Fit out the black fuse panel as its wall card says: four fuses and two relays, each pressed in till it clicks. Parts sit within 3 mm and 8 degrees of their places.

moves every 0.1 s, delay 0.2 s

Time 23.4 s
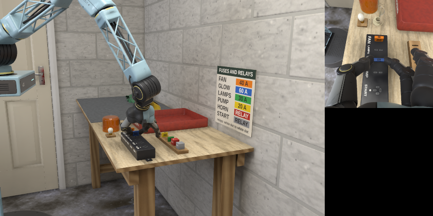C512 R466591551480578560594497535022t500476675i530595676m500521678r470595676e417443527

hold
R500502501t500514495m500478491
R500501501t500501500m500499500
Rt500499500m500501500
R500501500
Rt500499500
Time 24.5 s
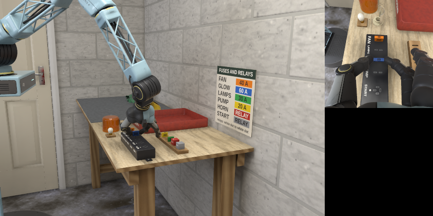C512 R466591551480578559594497535030t500472676i530596676m500525678r470596676e416442527

R504482501t500499500i500515489r500515489
R509484502i500513490r500513490
R515489505i500509493r500509493
R518495506i500506496r500506496
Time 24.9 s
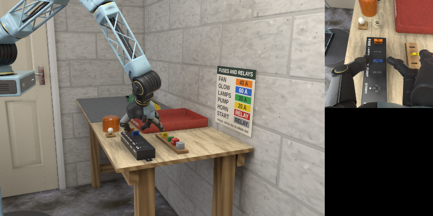C512 R467585552480578559594497535045t500464676i530616663m500533678r470616663e414438529

R517500506
R513504504
R507507503
R502510501
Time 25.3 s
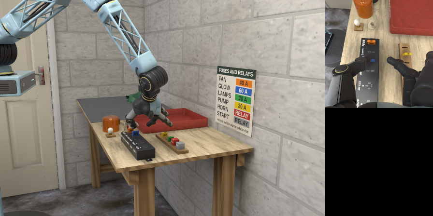C512 R474583554480578559594498535045t500465676i530625657m500533678r470625657e417441531

R500511500
R500512499e505508501
R500516500t500499501
R500518501
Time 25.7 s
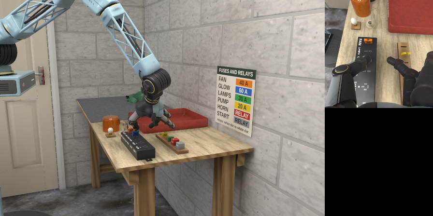C512 R475585554479578559594498535044t500466675i530625657m500533678r470625657e418443530

R500515501t500497502
hold
R500514501t500497503
Rt500497503
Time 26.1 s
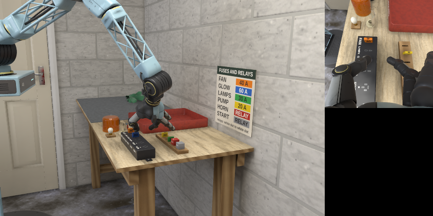C512 R475587554478577559594500535043t500467674i530625657m500533678r470625657e420445532

R499513501t500496503
R499506501
R499500501
R499497501t500495502
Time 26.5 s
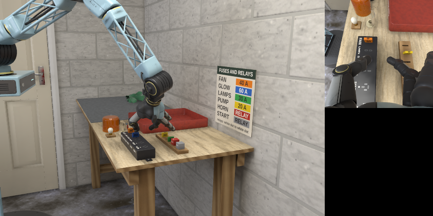C512 R475587554477578559594501535043t500467675i530625657m500533678r470625657e420445532

R502494501t500495502
R513490502
R526488502t500501499
R541494504t500503498
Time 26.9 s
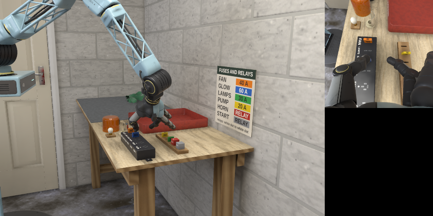C512 R476585554479578559594498535047t500463677i530625657m500533678r470625657e418443531

R550502504
R551511505501500500500
R546516504
R532519503
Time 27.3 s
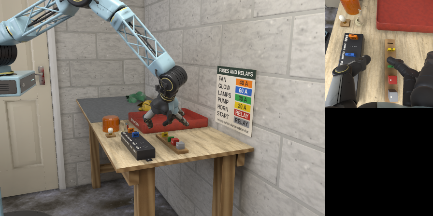C512 R496584556479578559594498535044t500465676i530625657m500533678r470625657e425455534

R519518502
R508513500
R503507500
hold
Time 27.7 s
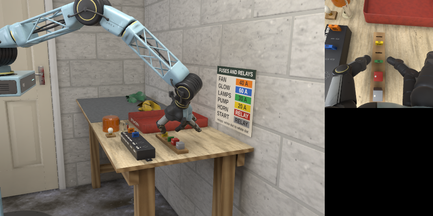C512 R506591557479577560593498536044t500465676i530625657m500533678r470625657e430468534

hold
hold
hold
hold
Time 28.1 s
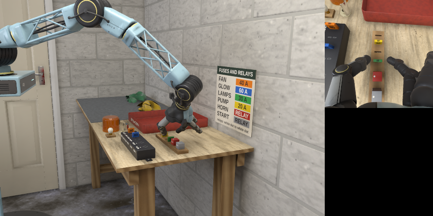C512 R506592557480578560594497535044t500465676i530625657m500533678r470625657e430468534

R500504500
R499508500t500504499i500498501m500493498r500498501
R499513501t500501500i500500499m500499500r500500499
R500514501t500503500i500501500m500496500r500501500e504510503
R500513501t500508498i500497503m500489497r500497503
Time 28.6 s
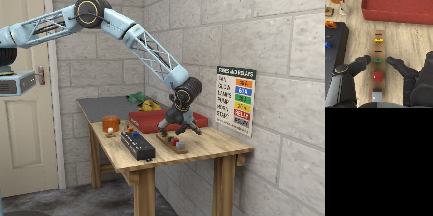C512 R506595557480578560594497535039t500467675i530623658m500529677r470623658e431470534

R500510500t500501500i500501500m500498500r500501500
R500505500t500499501m500503501
Rt500496501
hold
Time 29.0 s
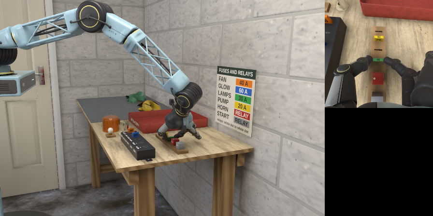C512 R506599557480578560594497535033t500470675i530624657m500526677r470624657e432473535

hold
Rt500502500m500498500
Rt500505500m500495500
hold
Rt500505500m500495500
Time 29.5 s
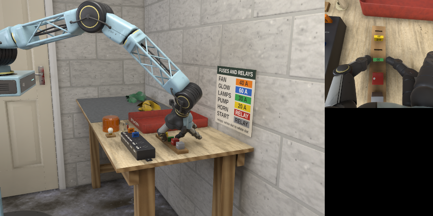C512 R506599557480578560594497535038t500468676i530625657m500529678r470625657e432473535

Rt500505500m500495500
Rt500505500m500495500
Rt500499500m500499500
Rt500502499m500495498r500499501
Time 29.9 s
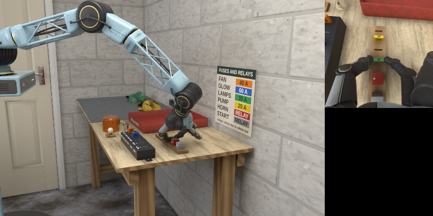C512 R506599557480578560594497535026t500474676i530625657m500524678r470625657e432473535

Rt500506498i500496503m500490497r500496503
Rt500509497i500491507m500487495r500492507
Rm500488496r500492507
Rt500509497i500492506m500488496r500492506
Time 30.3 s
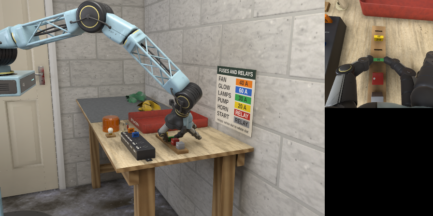C512 R506599557480578560594497535025t500474676i530620661m500522678r470621660e432473535

Ri500492506r500492506
R499498500i500492505r500492506
R499494500i500492505r500492505
R499486500i500492505r500494504
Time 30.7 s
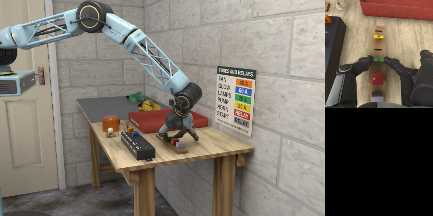C512 R506599557480578560594497535024t500474675i530612667m500522677r470612667e432473535

R497478500i500492505r500498501
R488471501i500492505r500497502
R477469501i500493504
R464471502
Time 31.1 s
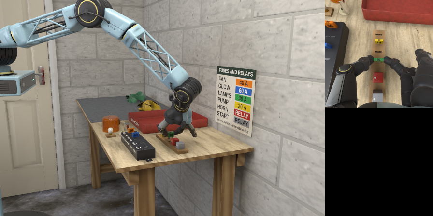C512 R503591557480578560594497535024t500474675i530601673m500522677r470606671e429465535

R455477502
R449486503
R448494503r500501499e481466500
R451499503
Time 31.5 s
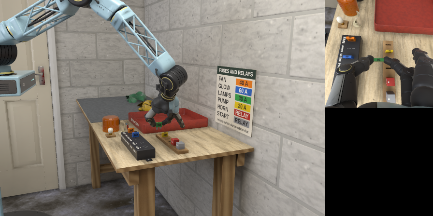C512 R489582558481578560594497535024t500474675i530597676m500522677r470603673e423450534

R455500503
R463503502r500498501
R472507501
R484511501r500496502
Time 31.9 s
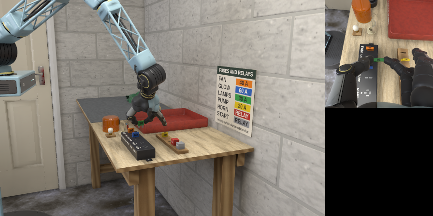C512 R467581559481578560594497535024t500474675i530597676m500522677r470604672e414435532

R492512501
R497510501
R499506500r500497501
hold
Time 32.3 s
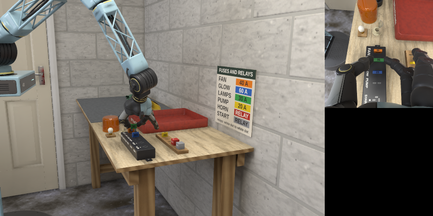C512 R463586560480577560594497535024t500474675i530597676m500522677r470600674e414436531

hold
R500500500r500497501
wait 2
R500502501t500515495i500502499m500478492r500503499
R499504501t500524490i500502498m500465483r500504498
R499505501t500528488i500501499m500461479r500502499
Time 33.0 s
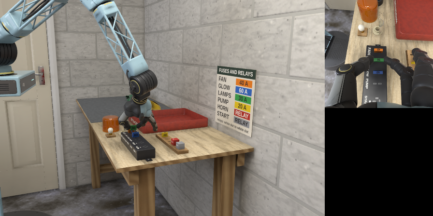C512 R463587560480578560594497535024t500474675i530597676m500522677r470595676e414437531

R500505500i500499500m500461479r500499500
R500505500i500497501m500460479r500497501
R500506500
R499507500r500498501
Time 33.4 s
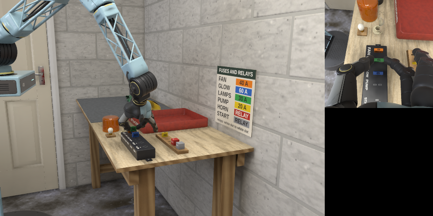C512 R462588560480577560594497535022t500476675i530598675m500521677r470598675e415438531

R500508500
R500507500
hold
hold
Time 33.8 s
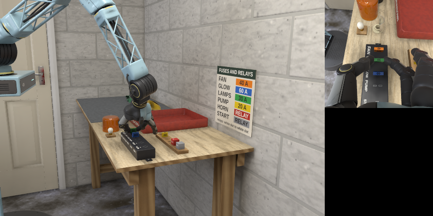C512 R462591560480577560594497535022t500476675i530595676m500521677r470595676e416440530

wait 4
R500502500t500514495m500478492
R500501500t500501500m500499500
Rt500499500m500501500
R500501500
Rt500499500
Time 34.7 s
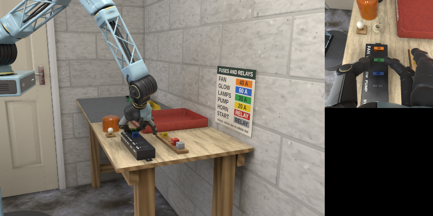C512 R462591560480577560594497535025t500475675i530595676m500523678r470595676e416440530

R500500500m500500499
R500499500t500495500i500502499m500504500r500502499
R500497500t500490500i500514493m500509500r500515492
R500491501t500490500i500520489m500509500r500517491
R501485501t500495500i500517490m500506500r500517490
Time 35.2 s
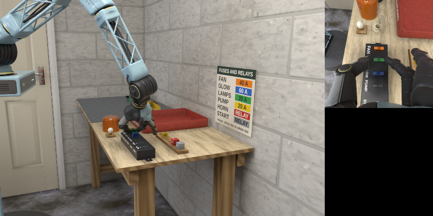C512 R462591560480577560594497535031t500472675i530596675m500526677r470596676e416440530

R505482502i500516489m500502500r500515489
R509484502i500511491r500513490
R515489504i500508493r500510492
R518495506i500504496e506505509
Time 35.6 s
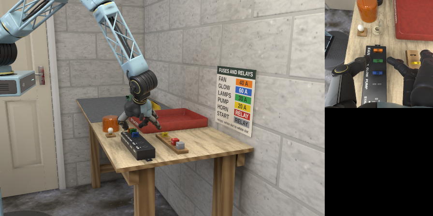C512 R464585560480578560594497535045t500465675i530618662m500533677r470616663e414436532

R518501506
R513504504
R507507502r500501499
R502510500i500501500
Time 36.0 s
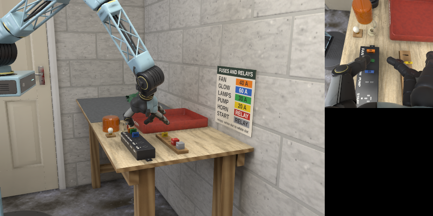C512 R471583562480578560594497535045t500465675i530624657m500533677r470624658e416439534

R500511500
R500512499t500500501
R500516501
R500518501
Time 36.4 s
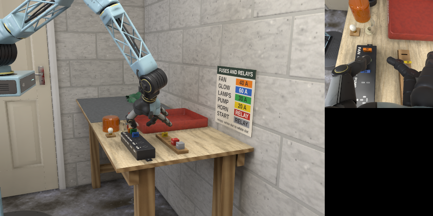C512 R472586562479577560594498535043t500466675i530625656m500533677r470624657e418441534

R499517501t500498502
Rt500498502
hold
Rt500497503
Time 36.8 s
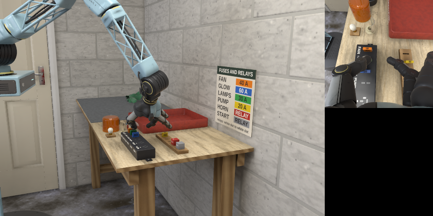C512 R472587562477577560594501535043t500467675i530625657m500533677r470625657e419443535

R500512501
R500506501
R499500501t500496503
R499497501
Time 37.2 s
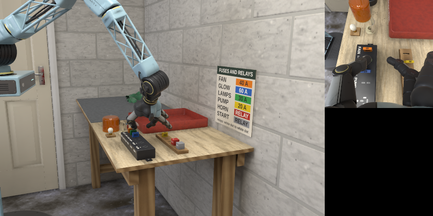C512 R472587562477577559594501535043t500466676i530625657m500533677r470625657e419443535

R501495502
R511491505
R523488510t500501499
R536493516t500502498
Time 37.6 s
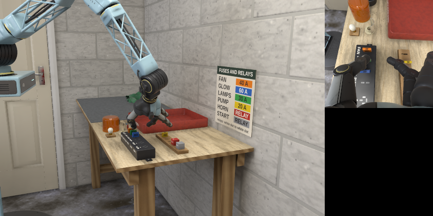C512 R473585563480577560594498535047t500463678i530625657m500533677r470625657e418441535

R544501519
R545511520
R541516517e520533515
R528518513e516529512
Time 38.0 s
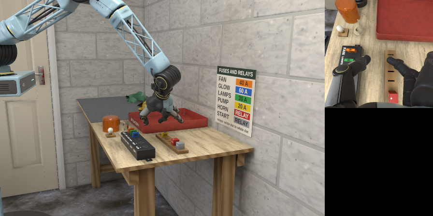C512 R488584569479578560594498535045t500465676i530625657m500533677r470625657e422446538

R517517508e510521506
R507513503e505512501
R503507500e502505499
Re500501499
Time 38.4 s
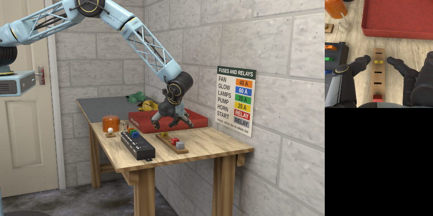C512 R499591574479577560593498535045t500465676i530625657m500533677r470625657e429459543

hold
hold
hold
hold
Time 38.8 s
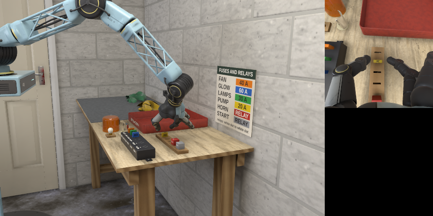C512 R499592574480578560594497535045t500465676i530625657m500533677r470625657e429460543

R500504500t500502500m500498501
R500508500t500505499i500499501m500494499r500499501
R500513500t500502500i500499500m500500501r500500501
R500514499t500503499m500497499
R500513499t500499500i500501499m500501500
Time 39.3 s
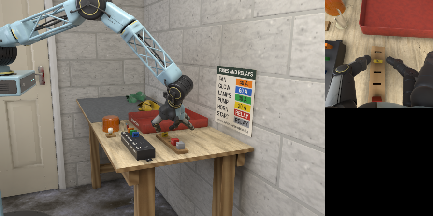C512 R499595574480578560594497535039t500468676i530624658m500530677r470625657e430462542

R500510500
Rm500501501r500502498
R500501500
R500500500
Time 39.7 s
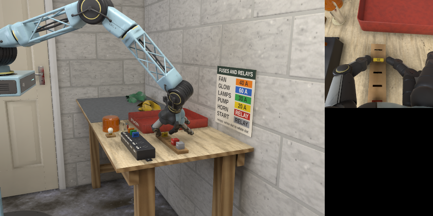C512 R499599574480577560594497535039t500467676i530625656m500530677r470623659e431465542

hold
Rt500501500m500498500r500502498
Rt500504500m500494500
hold
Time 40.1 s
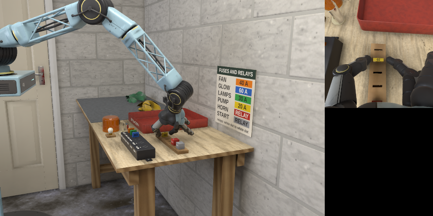C512 R499599574480578560594497535040t500467676i530625656m500530678r470623659e431465542

Rt500504501m500494500
Rt500504501m500494500
Rt500505500m500494500
Rt500506500m500494500
